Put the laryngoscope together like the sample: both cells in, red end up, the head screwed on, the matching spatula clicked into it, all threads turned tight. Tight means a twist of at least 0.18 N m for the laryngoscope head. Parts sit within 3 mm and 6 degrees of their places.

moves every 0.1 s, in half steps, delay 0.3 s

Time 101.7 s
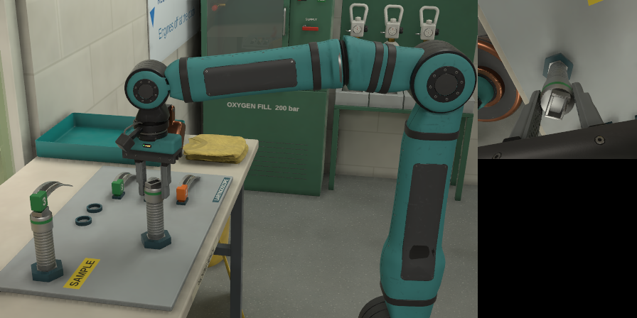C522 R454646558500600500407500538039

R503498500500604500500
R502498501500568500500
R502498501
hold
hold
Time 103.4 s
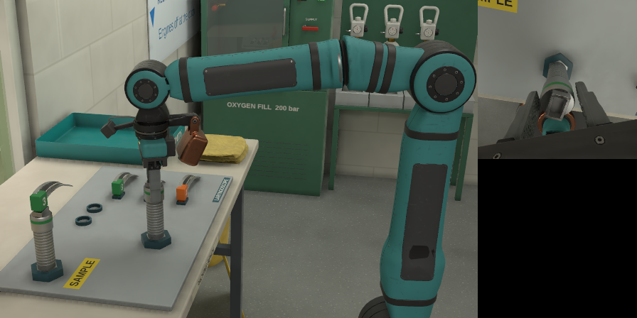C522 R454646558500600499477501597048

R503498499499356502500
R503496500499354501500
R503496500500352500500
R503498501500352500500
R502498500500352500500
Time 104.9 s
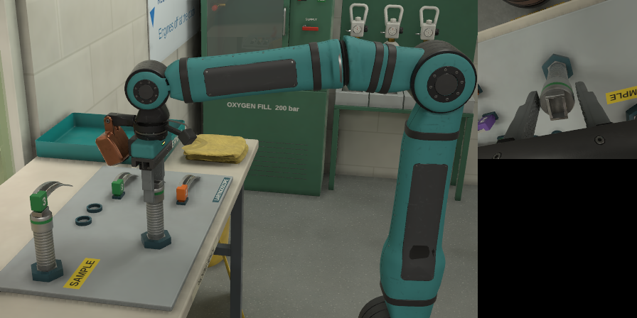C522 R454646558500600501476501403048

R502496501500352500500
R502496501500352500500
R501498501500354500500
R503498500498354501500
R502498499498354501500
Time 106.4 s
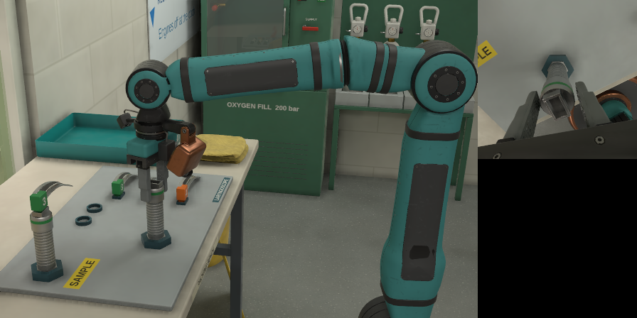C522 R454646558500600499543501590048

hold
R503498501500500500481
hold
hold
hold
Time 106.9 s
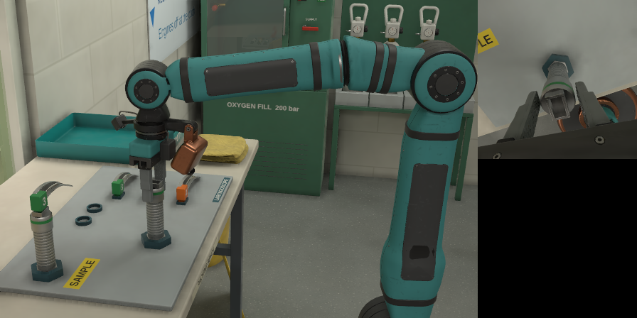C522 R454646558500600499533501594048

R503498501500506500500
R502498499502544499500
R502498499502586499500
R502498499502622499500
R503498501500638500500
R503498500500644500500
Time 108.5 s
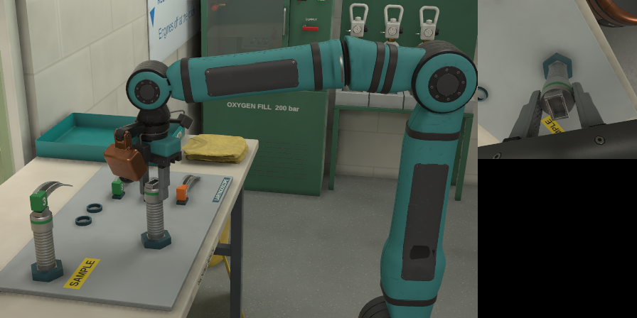C522 R454646558499600501584501446039

R503498499500646500500
R502498498500646500500
R502498500500648500500
R502498499500648500500
R502498499500648500500
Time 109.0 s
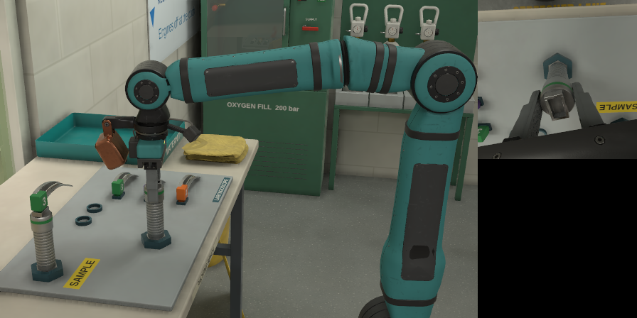C522 R454646559500600501491501400039

R503498500500648500500
R503498500500648500500
R503498499500648500500
R502498499500648500500
R502498500500648500500
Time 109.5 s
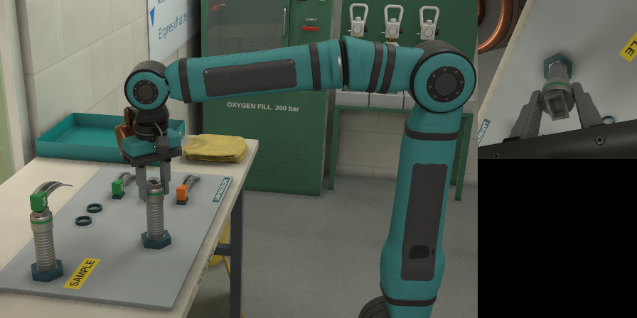C522 R454646558501600501417501444039

R502498500500648500500
R502498499500646500500
R502498499500644500500
R502498499500628500500
R503498500500604500500
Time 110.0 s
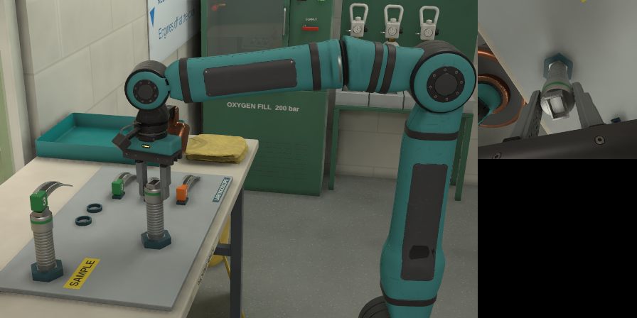C522 R454646558501600500412501547039

R502498501500568500500
R502498501
hold
hold
R502498500500502500500
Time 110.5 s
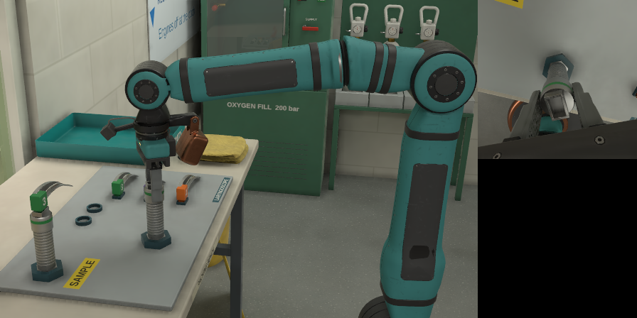C522 R454646558500600500473500596039

hold
hold
R502498500500500500510
R502498500500500500509
hold
hold
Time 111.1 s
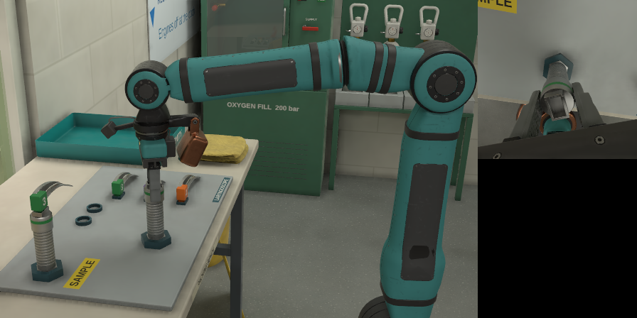C522 R454646558500600499479501598039

R502498500500492500500
R502498500500456500500
R502498498500414500500
R502498499500378500500
R503498499500362500500
R502498501500356500500
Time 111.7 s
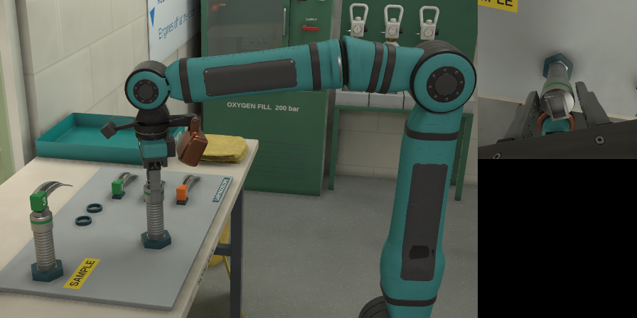C522 R454646558500600499478501597048

R501498501499354501500
R503496500498352501500
R503496501499352503500
R502496500500352502500
R502498500500352502500
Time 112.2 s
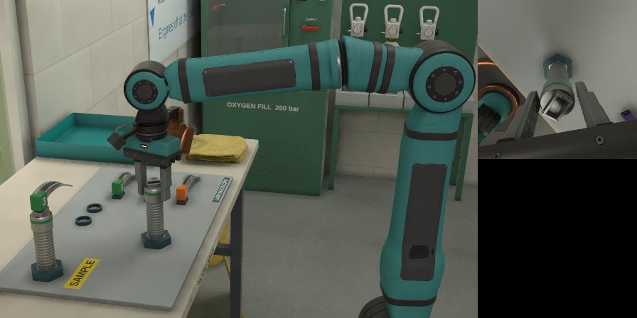C522 R454646558501600500410501543048

R502498500500352500500
R502498501500352500500
R503498499500354500500
R503498500499354501500
R503498500498354501500
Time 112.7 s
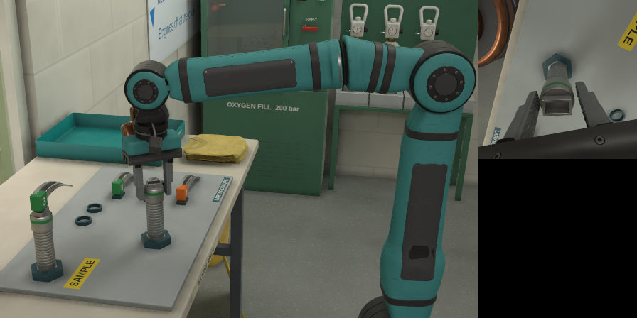C522 R454646558501600500414501448048

R503498501498352501500
R502498500500352500500
R502498500500352500500
R502498500500352500500
R502498501500352500500
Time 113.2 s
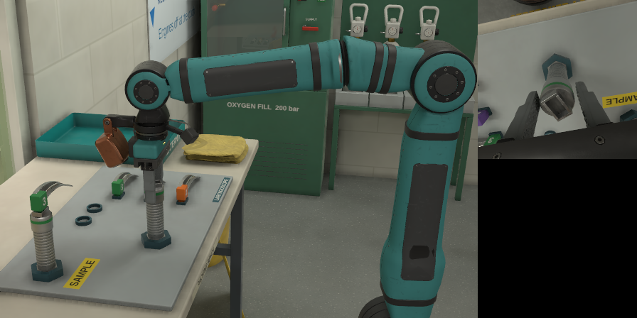C522 R454646558500600500486500401048

R502498501499352502500
R503498500499354501500
R503498500498354501500
R502498499500354500500
R500498500500352500500
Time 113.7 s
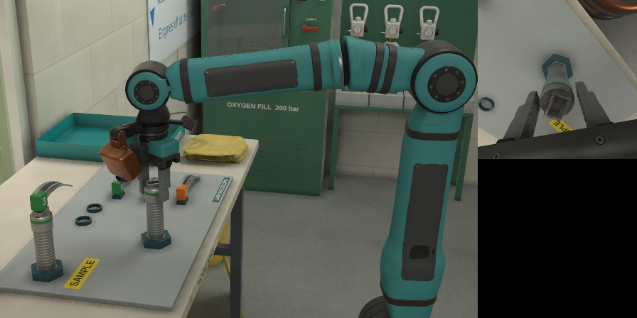C522 R454646558500600501575501434048

R500496500500352500500
R502496500500352500500
R502496501500356500500
R503498499500372500500
R503498500500396500500
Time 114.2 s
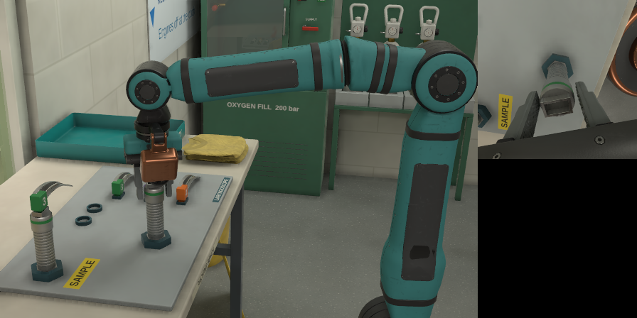C522 R454646558499600500594501535048

R503498500500432500500
R503498501
hold
hold
hold
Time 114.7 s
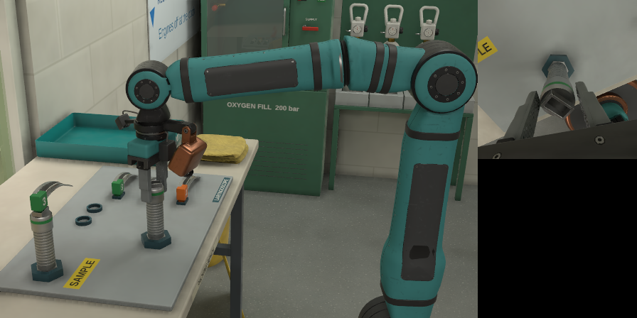C522 R454646558500600499539501592048

R502498499500500500481
hold
hold
hold
R502498499500508500500
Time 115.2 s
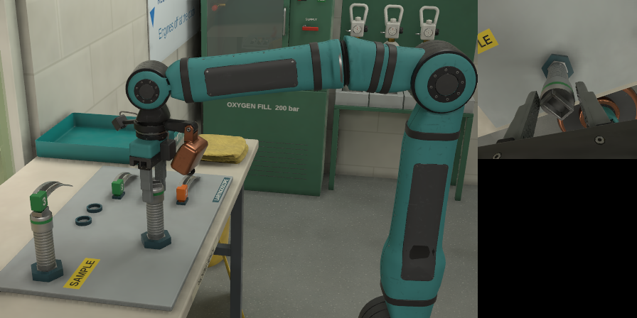C522 R454646558500600499534501594048

R502498499500546500500
R502498499500590500500
R503498501500628500500
R503498501500646500500
R503498500500652500500
R502498501501654498500
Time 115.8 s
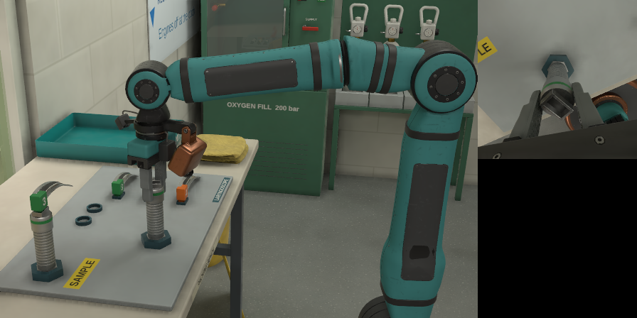C522 R454646558500600499550501587039

R502498501501654498500
R502498501501654498500
R504498500500654500500
R504498499500654500500
R504498500500654500500
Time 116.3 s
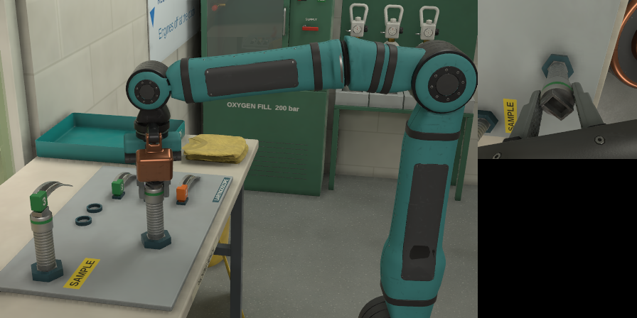C522 R454646558499600500600501506039

R503498501499654498500
R503498500499654499500
R503498499498656499500
R503498499500656500500
R502498498500656500500
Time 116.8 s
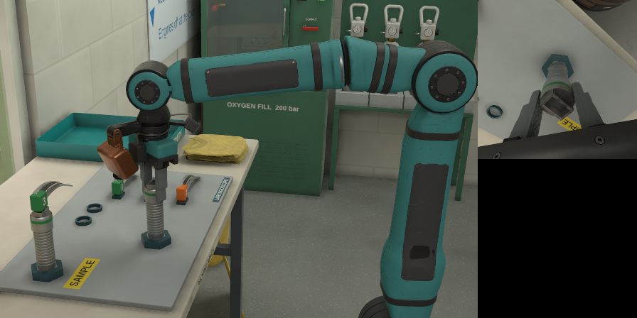C522 R454646558499600501564501424039

R502498500500654500500
R502498500500654500500
R502498499500654500500
R502498499500652500500
R503498500500644500500
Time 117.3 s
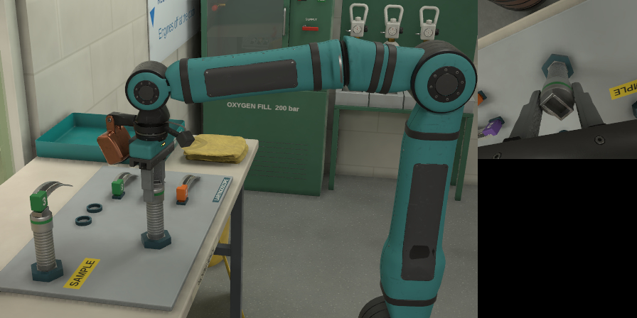C522 R454646559500600501457501410039

R503498499500632500500
R503498499500616500500
R502498498500604500500
R502498500500592500500
R502498500500584500500
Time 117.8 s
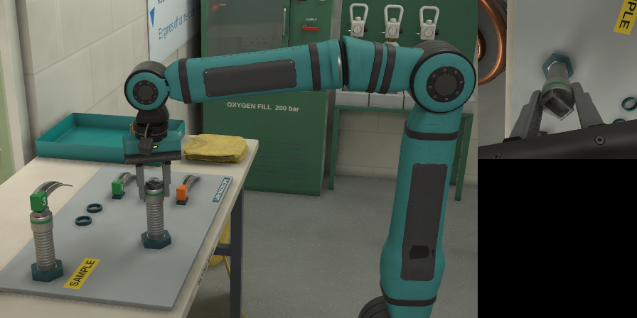C522 R454646559501600501401501486039

R502498499500574500500
R502498499500566500500
R502498499500550500500
R502498499500536500500
R502498499500524500500
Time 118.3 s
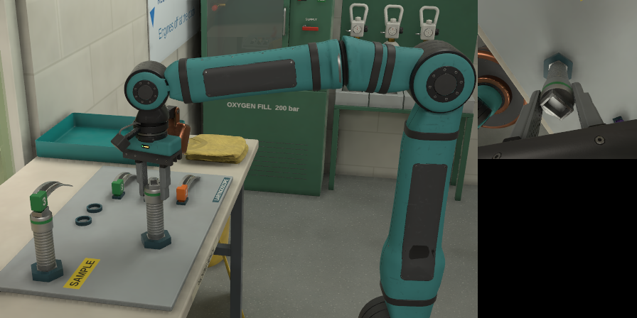C522 R454646558501600500411501545039

R503498500500520500500
R503498500500518500500
R503498500500518500500
R503498500500516500500
R503498500500514500500
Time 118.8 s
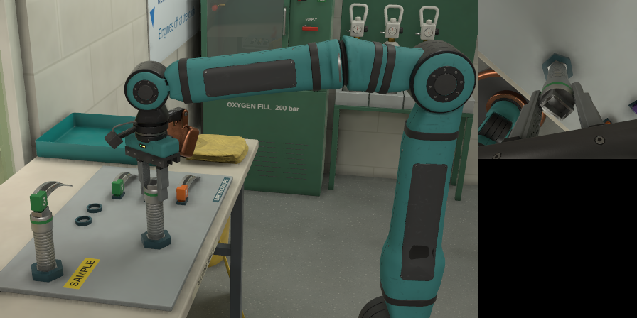C522 R454646558501600500424501564039

R503498500500514500500
R503498500500512500500
R503498500500512500500
R503498500500512500500
hold
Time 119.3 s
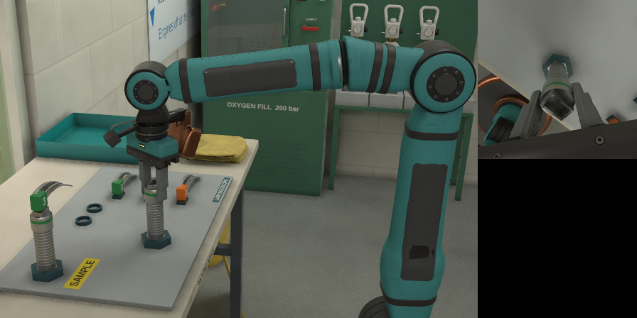C522 R454646558500600500429500571039

hold
hold
hold
hold
R503498500500502500513
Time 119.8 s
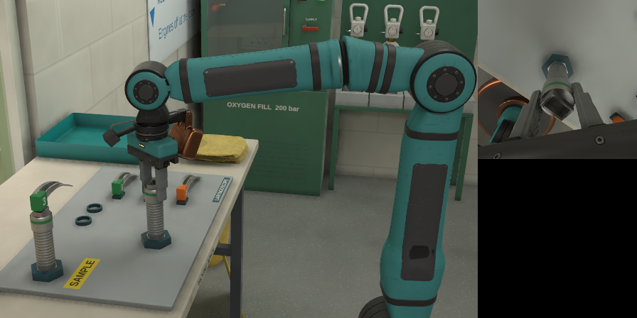C522 R454646558500600500433500574039

hold
hold
R500498500500502500500
R500486500
R502462501
R496436510500496500500
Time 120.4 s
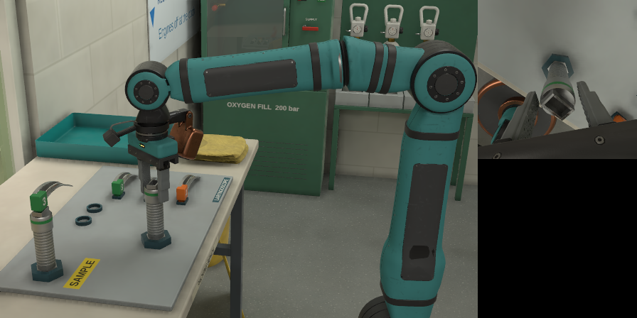C522 R454646558500600500434500575052

R487416531500488500500
R469422563500478500500
R451448596500468500500
R439480621500462500500
R433506636500460500500
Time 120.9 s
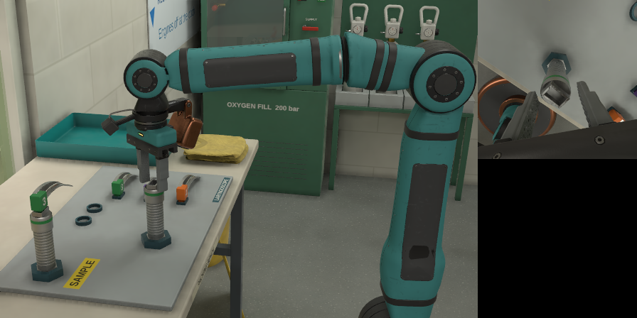C522 R454639560501600500433501574052

R431526638501460502490
R434540637501460502500
R434554633501460502500
R437566630501460502500
R439576624501460502500
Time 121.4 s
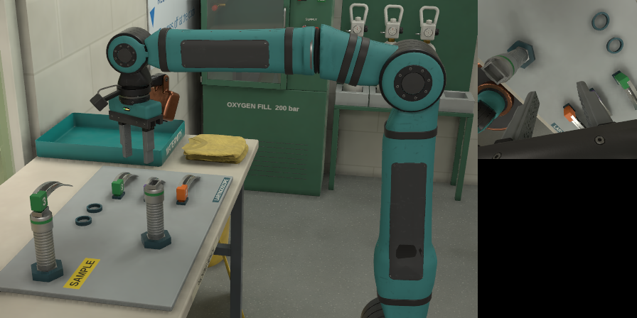C522 R444634578501600499419501559051

R446584614501460502500
R454586594501464502500
R467582569501470502500
R481564541502480501500
R493538520
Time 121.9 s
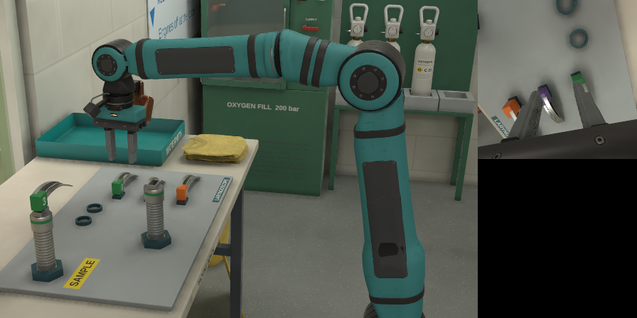C522 R430647605500600499405501533042

hold
R500504500500498500500
hold
hold
hold
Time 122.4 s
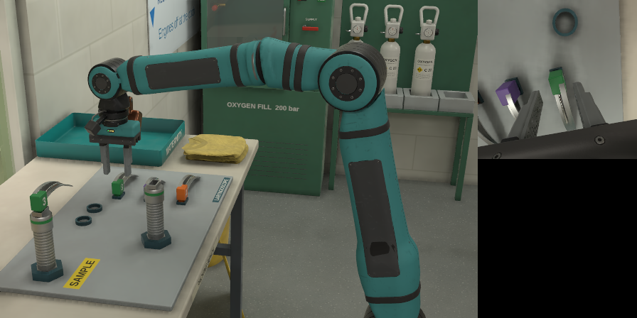C522 R426659615500600500402500519042

R502522500
R502546500
R500562500
R500562500
R502542498
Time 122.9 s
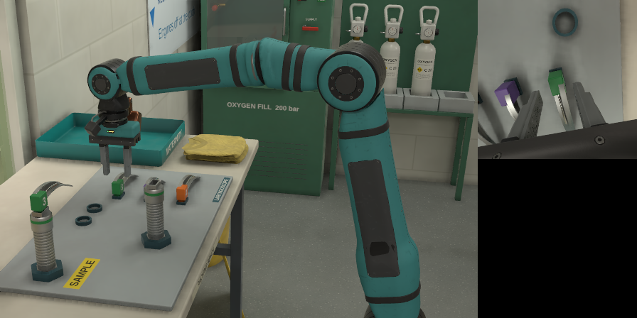C522 R425659615500600500402500519042

hold
hold
hold
hold
R502498500502498500460
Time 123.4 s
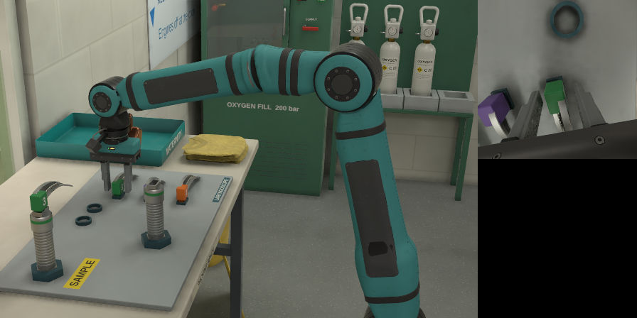C522 R425670615500600499402500519042

R502498500502498500460
R502498500500500500462
R502498500500500500500
hold
hold
hold
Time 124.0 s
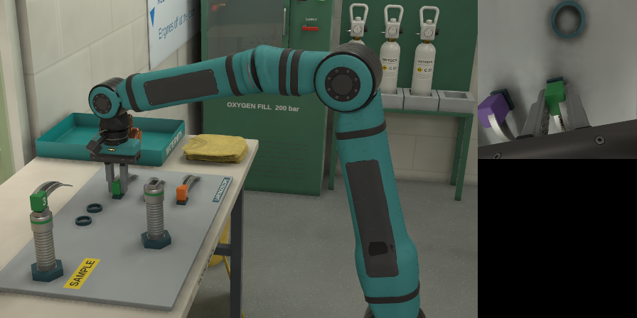C522 R425670615500600500402500518020

hold
R501470496
R506444489
R516414466500502502500
R532398443
R544396419500504500500
R551400405
R556410393
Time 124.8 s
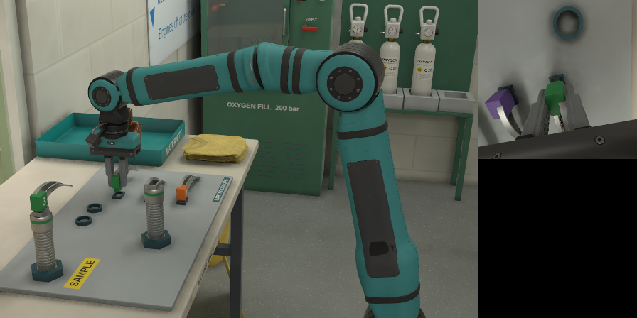C522 R426664613500600500402500518020

R559416388500502500500
R560422385500504500500
R561426383
R562432380
R565438379498502500500
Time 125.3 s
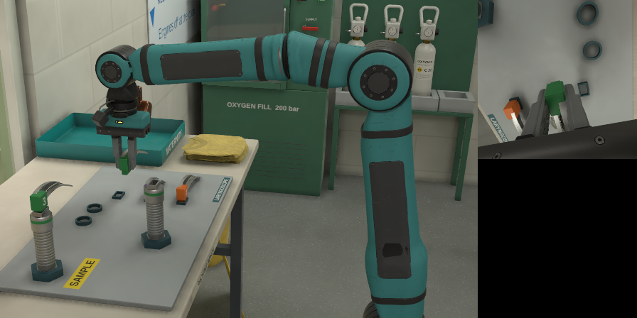C522 R434647598500600500402500520020

R565450379498502500500
R562464383498504500500
R553486402
R541502422
R526510453
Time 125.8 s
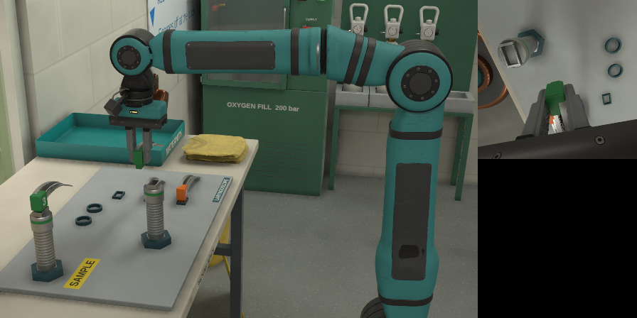C522 R445634575500600501402500522020

hold
R506502492
hold
hold
hold
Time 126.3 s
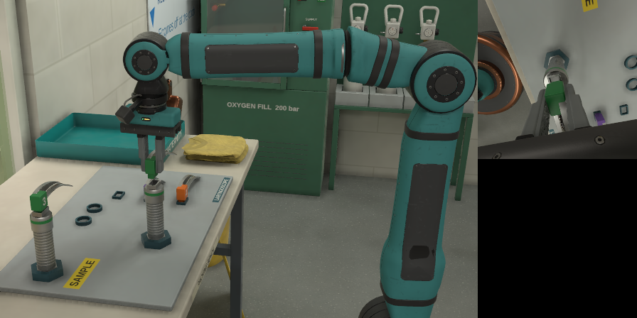C522 R454632559500600500403500524020

hold
R502502500
R502506500
R502510500
R502512500
R502512500
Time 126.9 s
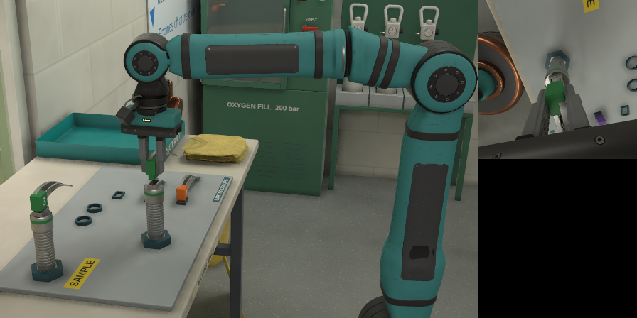C522 R454633558500600500403500524020

R502512500
R502510500
R502510501
hold
hold
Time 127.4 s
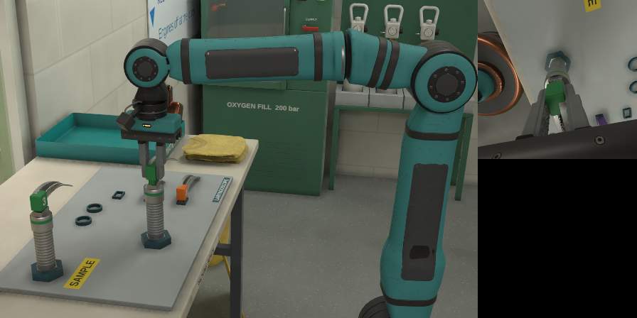C522 R454635558500600500403500524020

hold
R502498500
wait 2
R502502500
R502508500
R502512500
R502518500
R502522500500500498500
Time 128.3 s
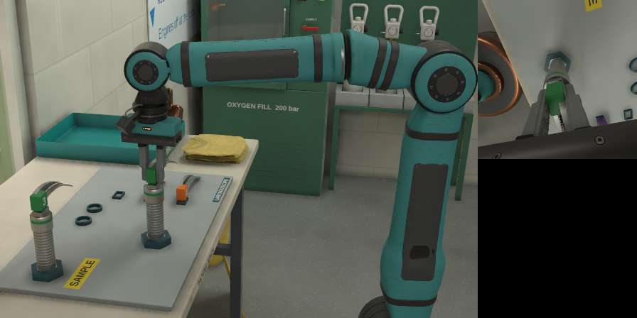C522 R454637558500600500403500524020

R502526500
R502528500
hold
hold
hold
R502516500
